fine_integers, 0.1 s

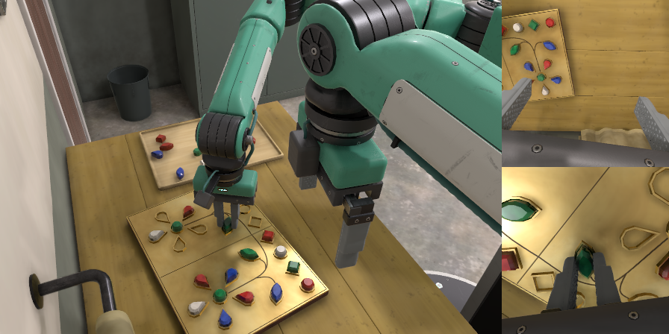R 610 -135 840, 0 0 -100, 93 -37 0, 17. L 537 128 1115, 0 0 -100, 0 100 0, 110. Camera 692 427 1465, -17 -74 -65, -97 22 0
60993,-13495,83993,-26007,-17587,-12,1742,53661,12800,111467,24,-31389,-17,11000

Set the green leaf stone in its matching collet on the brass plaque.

61051,-13479,83670,-26020,-17588,-30,1662,53661,12809,111466,23,-31400,-16,11000
